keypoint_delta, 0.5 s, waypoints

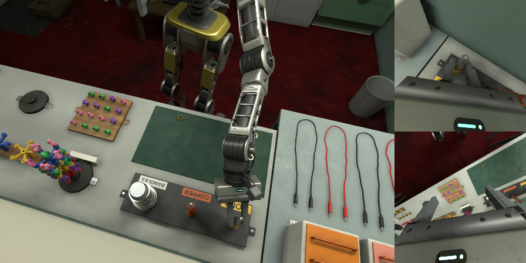R -184 359 570, 0 100 0, 86 0 -51, 110. L 115 654 83, 7 71 -70, -100 0 -9, 24. Base. Camera 759, 1 88 48, 100 -1 0

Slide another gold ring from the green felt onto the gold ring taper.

R500500500 L500525500524500502477500498 B500500500
